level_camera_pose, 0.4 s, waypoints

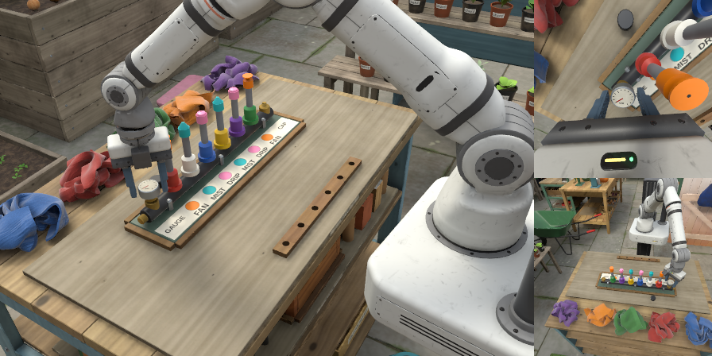R -259 651 837, 0 100 0, 97 0 26, 50. Base. Camera 752, -2 61 80, 100 4 0
R435663459500600500597500526050 B500500500

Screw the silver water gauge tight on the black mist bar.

R435663459499600499594500465030
